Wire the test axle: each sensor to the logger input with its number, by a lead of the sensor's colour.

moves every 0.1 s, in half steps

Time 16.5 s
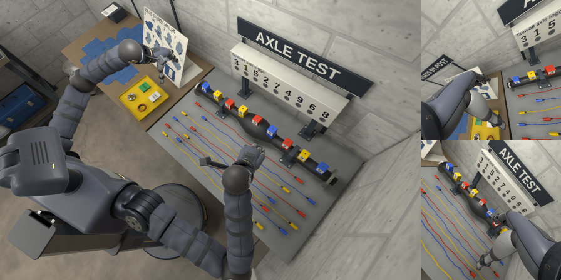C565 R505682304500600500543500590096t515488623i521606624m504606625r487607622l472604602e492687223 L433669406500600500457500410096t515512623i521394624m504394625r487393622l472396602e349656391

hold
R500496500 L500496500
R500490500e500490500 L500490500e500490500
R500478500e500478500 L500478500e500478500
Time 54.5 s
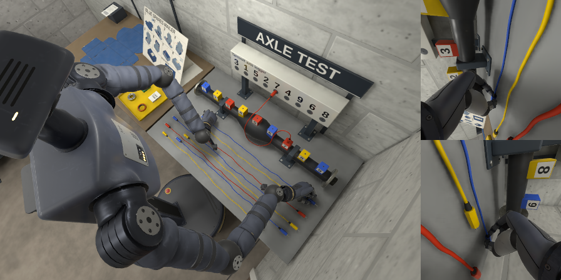C565 R574755282557567452564500577002t515534623i516558624m507544564r491541557l479541552e486683233 L457755394451567556425501433001t514465623i516441624m507456564r490459557l479460552e425670400

R500482500i503483494m500501498r499501499l500501499 L500484500
R500460500t502513496i502486495 L501462498
R495434504497496501500t501507498i501492498r499501499l500501499 L506438497499498497500t503490497i501510497m500499499r500498499l500499499e503470529
R490418510495488502500t501506498i501494498r500502499 L513422489495498493500e505462532
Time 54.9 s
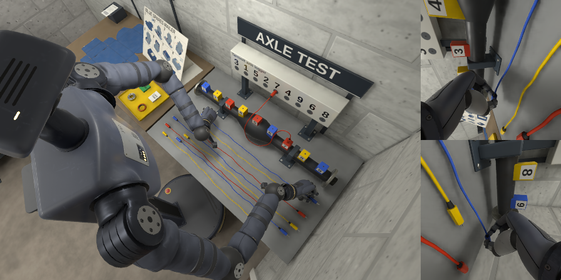C565 R573745283557567453563501578003t515534624i516558625m507545563r490542556l478542551e487682228 L459746394452568555426501433002t516465623i516441625m507455563r490457556l478459551e425667403

R483410518489478503500 L526414477491496484500t502488496i501511496e505464530
R479412527486472504500t501508498i501492497 L539416466485492476500t502486495i502513495e504470522
R473422533486468506500t501511497i501490497 L548424462483490473500t502484494i503515494e506476514
R473430533483466507500t501513496i502488496 L550434461482490470500t502483494i503516494e507482508
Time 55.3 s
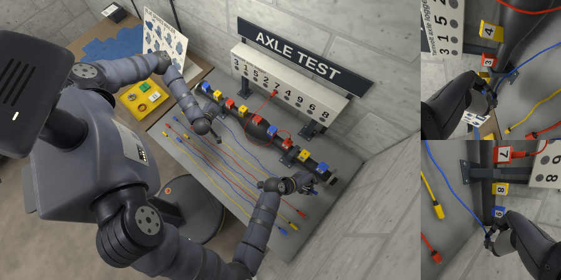C565 R569728289565565459544511589003t515533624i516558625m507545563r490543556l478542551e492674219 L467729386463582544430507429001t516465623i516442624m507455562r490457556l478458551e426660409

R471436532483466507500t502515495i503486495 L549440460481490467500e509488505
R472438531483466507500t502516494i503484493 L548440462481492467500
R472438531485466508500t502517494 L548440462482492470500
R474438531485466508500t502518494i502483493 L548442462482490470500
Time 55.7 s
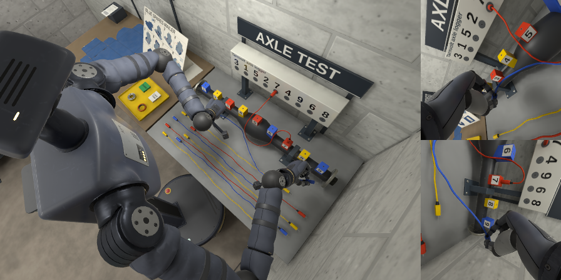C565 R563714296571564469520524595002t515534624i516557624m507545563r490543556l478542551e498665215 L478717377481593530437512423001t516465623i517442625m507455562r490457556l478458551e428658409

R476438537486464506500e534454496 L549444460482490470500
R478440541490464506500 L550446461480492469500
R483442545494464506500 L556450464481492467500
R483448552499462506500 L559456466481492467500e523494487
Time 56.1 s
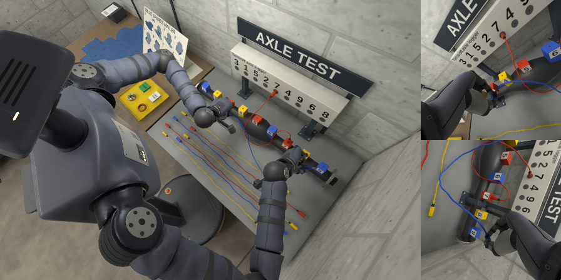C565 R558702306575565484493531595002t515534624i516557625m507545563r490543556l478542551e505657215 L491706369502599516446515417001t516465623i517442625m507455562r490457556l478458551e431658407

R489452558506462506500 L564460469482490470500
R496458559511464506500 L570466472482490470500
R501466562514466508500 L573472473481492467500
R503470563517466507500 L574474476481492467500
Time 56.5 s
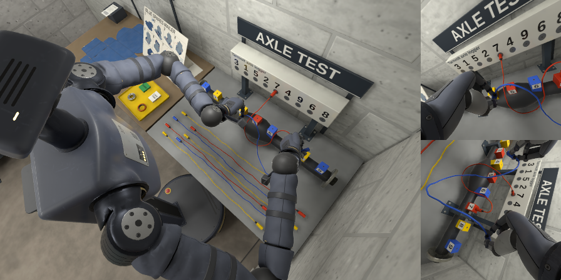C565 R558694319572568509467523592002t515534624i516557625m507545563r490543556l478542551e510651218 L507699362524597504455514412001t516465623i517442625m507455562r490457556l478458551e436658404

R503472563519466508500 L576476477481492467500
R503472563519466508500t502516495i503484494 L576478477481492467500e521504477
R506476565519466508500t502514496i503486495 L573480478481490467500
R510484566519466508500t501512497i502488496 L575484479481490467500
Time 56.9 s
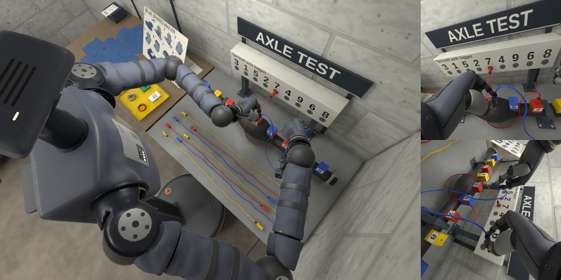C565 R558689334563569535444509583002t515534624i517557625m507545563r490543556l478542551e514649224 L524694357546589493464511407001t516465623i517442625m507455562r490457556l478458551e440659399

R517502570517466507500t501507498i501493497 L572504480482492470500
R525520572513468505500 L565524485482492470500
R530542563510474503500 L547550493486494475500e497526476
R532554551506480501500i500493498 L527566501490496481500e490526481
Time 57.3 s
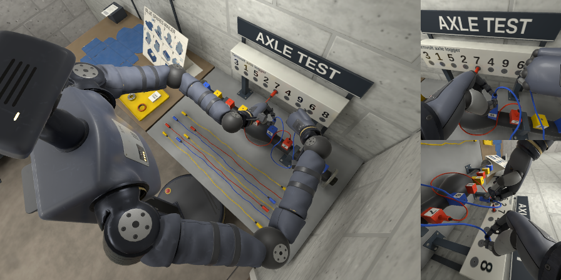C565 R564694349551567553428500570003t515533624i517558625m507545563r490543556l478542551e515654241 L537701354562577487471507405001t516465623i517442625m507455562r490457556l478458551e442664392

R525552534503486499500 L510564503492498489500e487524486
R518538521501492498500t502509497i501492497 L501548503497498494500
R510522507t501508498i501492498 L499524502
hold
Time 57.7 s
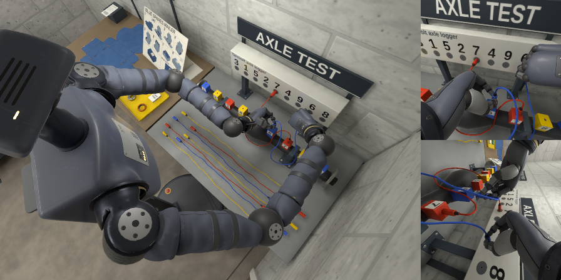C565 R567701353548567557424499566003t515533624i516558625m507545562r490543556l478542551e514657253 L538709355565574486473506404001t516465623i517442625m507455562r490457556l478458551e440668390

L499500497i502517493
hold
hold
L499500502
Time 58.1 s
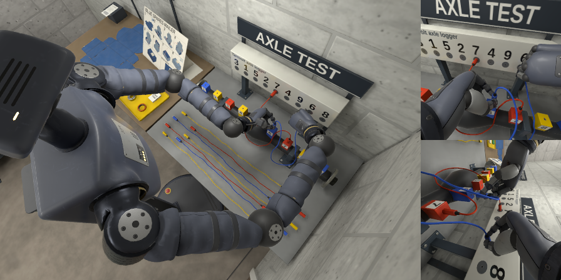C565 R567701353549567557425499566003t515533624i516558625m507545562r490543556l478542551e514657252 L538709355565574486472506404001t516465623i516442625m507455562r490457556l478458551e440668390

hold
L499500502
hold
hold
hold
